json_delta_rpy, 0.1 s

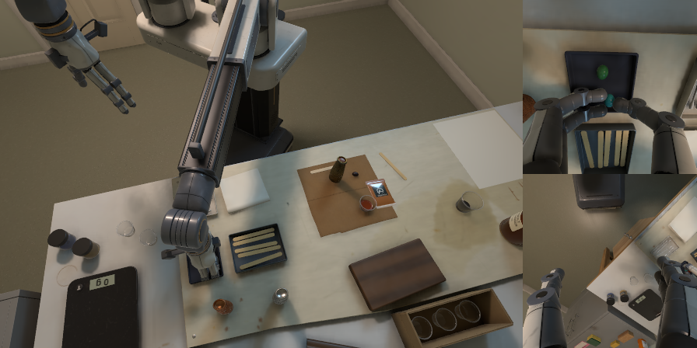R 521 80 279, 0 0 -100, 0 100 0, 126, tips 0 -75 146, 12 74 147, -12 74 147. L 669 434 15, -2 -2 -100, -72 -69 3, 6, tips 0 12 129, 12 -12 131, -12 -10 131. Camera 733 647 728, -41 -28 -87, -52 85 -3

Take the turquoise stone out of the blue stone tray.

{"right": {"position": {"x": -0.8, "y": 2.7, "z": -9.0}, "rotation": {"roll": -0.2, "pitch": 0.7, "yaw": -2.5}, "grip": 0.89, "thumb": {"thumb_x": 0.0, "thumb_y": 8.0, "thumb_z": 0.0}, "index": {"index_x": 0.0, "index_y": -8.0, "index_z": 0.0}, "middle": {"middle_x": 0.0, "middle_y": -8.0, "middle_z": 0.0}}, "left": {"position": {"x": -0.8, "y": 0.5, "z": 9.0}, "rotation": {"roll": 0.0, "pitch": 0.0, "yaw": -1.0}, "grip": 0.00}}
